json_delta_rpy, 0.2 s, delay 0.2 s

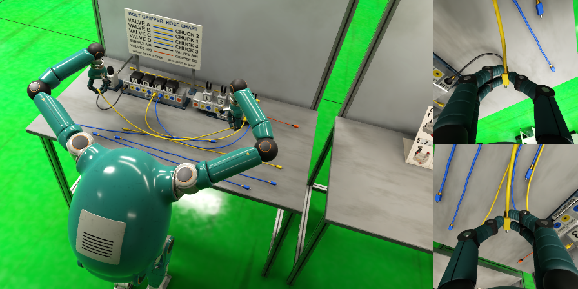R 479 -324 165, 3 -4 -100, 82 58 0, 6, tips 0 -10 144, 12 11 146, -12 13 146. L 482 376 162, 0 12 -99, -80 59 7, 6, tips 0 12 144, 12 -10 146, -12 -12 147. Base. Camera -707 -496 1293, 67 14 -73, 29 -95 8

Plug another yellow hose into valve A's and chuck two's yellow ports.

{"right": {"position": {"x": 29.9, "y": 28.7, "z": -3.3}, "rotation": {"roll": 0.0, "pitch": 0.0, "yaw": 8.2}, "grip": 0.00}, "left": {"position": {"x": 32.2, "y": -16.5, "z": -3.6}, "rotation": {"roll": 0.7, "pitch": 0.7, "yaw": -8.2}, "grip": 0.00}}
